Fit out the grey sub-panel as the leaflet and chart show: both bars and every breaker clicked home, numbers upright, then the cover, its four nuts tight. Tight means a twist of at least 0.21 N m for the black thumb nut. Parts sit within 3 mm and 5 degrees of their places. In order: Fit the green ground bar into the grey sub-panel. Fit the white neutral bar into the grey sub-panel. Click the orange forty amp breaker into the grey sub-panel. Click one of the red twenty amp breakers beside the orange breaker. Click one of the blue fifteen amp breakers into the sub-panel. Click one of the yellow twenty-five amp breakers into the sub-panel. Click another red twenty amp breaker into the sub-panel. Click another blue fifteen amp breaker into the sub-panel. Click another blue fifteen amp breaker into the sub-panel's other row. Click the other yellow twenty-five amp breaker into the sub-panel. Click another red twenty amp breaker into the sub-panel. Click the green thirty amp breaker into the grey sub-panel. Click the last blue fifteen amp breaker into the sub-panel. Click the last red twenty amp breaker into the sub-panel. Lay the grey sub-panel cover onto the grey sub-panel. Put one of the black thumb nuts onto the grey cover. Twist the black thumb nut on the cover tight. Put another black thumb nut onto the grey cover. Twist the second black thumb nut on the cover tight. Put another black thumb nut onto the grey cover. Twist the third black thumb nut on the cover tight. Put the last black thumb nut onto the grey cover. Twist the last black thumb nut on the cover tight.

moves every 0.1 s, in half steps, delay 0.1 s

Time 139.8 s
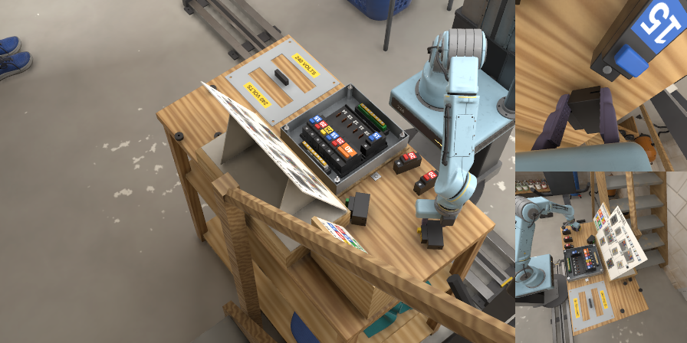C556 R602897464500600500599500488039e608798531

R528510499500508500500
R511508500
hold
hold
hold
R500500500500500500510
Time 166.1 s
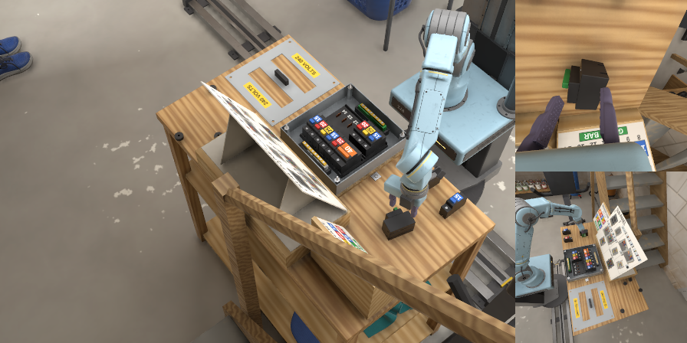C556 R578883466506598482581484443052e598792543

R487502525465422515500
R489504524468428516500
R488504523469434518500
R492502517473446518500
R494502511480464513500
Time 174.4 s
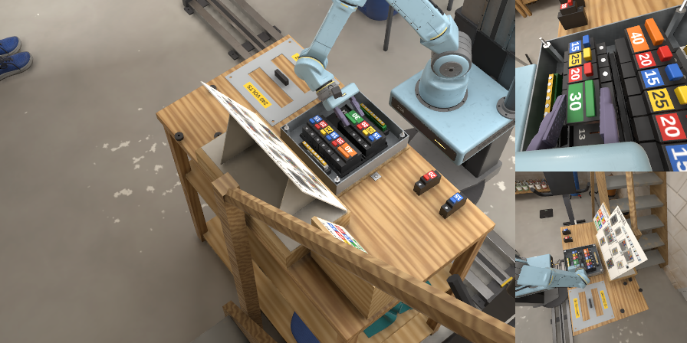C556 R545883541550549429418501443043e564794603

hold
hold
R501498502500500500500
R501496502
R500490500
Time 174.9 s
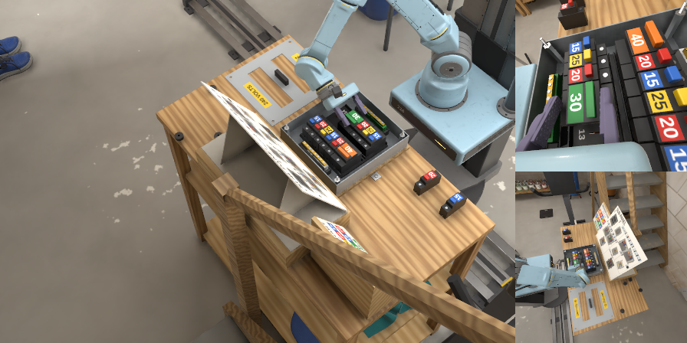C556 R545882541550549429418500443054e565794603

R502478495501500502500
R510466487503500503500
R524460470509500507500
R544460450518500512500
R562466432525500517500
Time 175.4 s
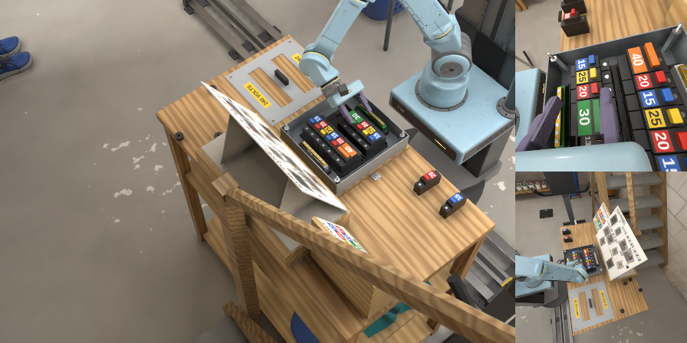C556 R549875536548555432418500443054e572788599

R574476420528500520500
R580484413531500521500
R583486411532500523500
R580490413532502523500
R573498418529502522500
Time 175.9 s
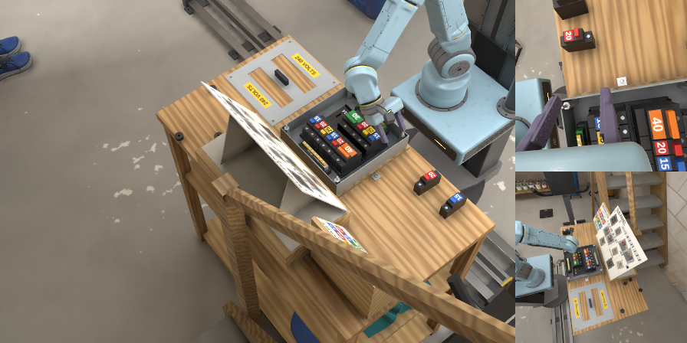C556 R570869513535580452418500442054e596778585

R571506423528500518500
R567514429525500517500
R562520432525502517500
R562524432525502517500e494518437
R564526431526502519500e487524429
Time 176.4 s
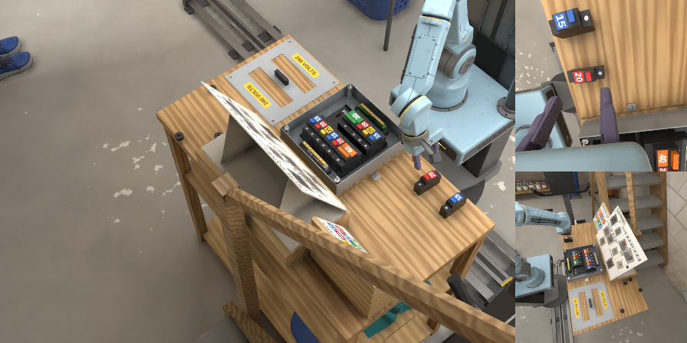C556 R588873493518595475418500442054e603778571

R565526430526502519500e491530419
R565524430525502517500e506536410
R556522438522502516500e517536414
R540516456516500513500e519528437
R524508474509500507500
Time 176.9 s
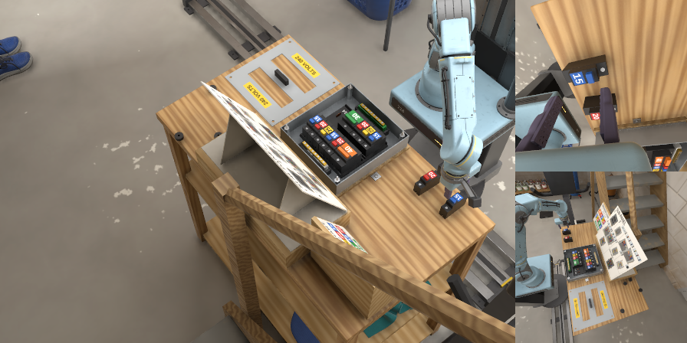C556 R605879474502600497418500443054e603787549

R509502490
hold
hold
hold
R497510503
